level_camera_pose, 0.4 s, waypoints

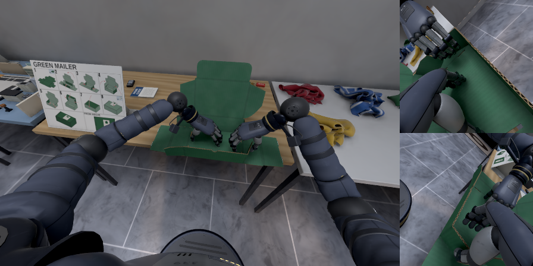R 170 466 326, 0 100 0, -99 0 11, 48, tips 14 15 124, 21 78 125, 4 78 125, -12 78 122, -27 81 109. L 25 506 394, 4 100 6, -97 2 24, 96, tips 17 11 123, 21 -106 124, 4 -106 125, -12 -107 121, -28 -104 102. Base. Head 8 49. Camera 1301, 0 75 66, 100 0 0
R543616332500600500401500511048t500500500i500500500m500500500r500500500l500500500 L506626349504600506403502524096t500500500i500500500m500500500r500500500l500500500 B500500500 E500500

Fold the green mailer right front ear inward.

R541616332500600500401500511045t500503500m500500499r500499500l499500500 L505630348504600504403502523096t498497500 E499500
